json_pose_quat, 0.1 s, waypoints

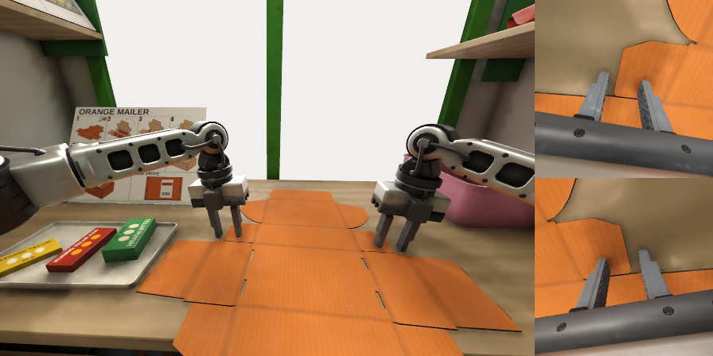R 513 -205 15, 1 12 -99, -1 -99 -12, 35. L 516 137 15, 0 -12 -99, -1 -99 12, 35. Base. Head 6 21. Camera 131 10 293, 93 10 -36, 10 -99 0
{"right": {"position": [0.513, -0.205, 0.015], "rotation": [0.061, -0.998, 0.005, -0.003], "gripper": 0.035}, "left": {"position": [0.516, 0.137, 0.015], "rotation": [0.062, 0.998, -0.006, 0.001], "gripper": 0.035}, "base": [0.000, 0.000, 0.000], "head": [0.104, 0.366]}

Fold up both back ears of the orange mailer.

{"right": {"position": [0.513, -0.205, 0.010], "rotation": [0.062, -0.998, 0.006, 0.000], "gripper": 0.036}, "left": {"position": [0.517, 0.137, 0.009], "rotation": [0.058, 0.998, -0.005, 0.001], "gripper": 0.036}, "head": [0.100, 0.368]}
